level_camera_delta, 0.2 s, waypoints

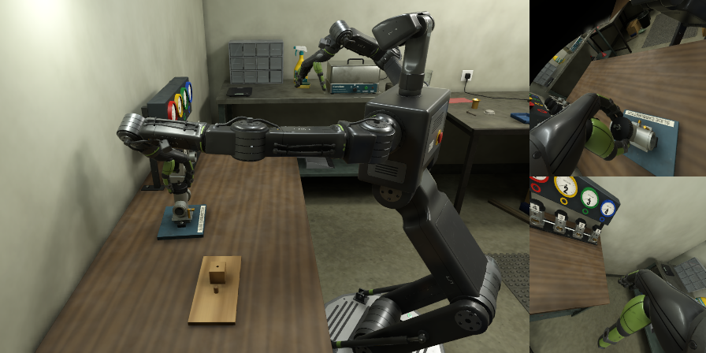R 172 330 1453, 0 100 0, -82 0 57, 96, tips 15 -12 123, 21 106 124, 4 106 125, -13 107 122, -28 104 102. L -255 501 964, 0 100 -1, -63 -1 -77, 40, tips 15 -19 124, 24 -74 126, 7 -73 125, -10 -42 56, -22 -41 51. Base. Camera 631, -1 44 90, 100 1 0

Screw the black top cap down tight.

R500500500 L500501499499493499487i500499500m500499500r500500500l500500500 B500500500
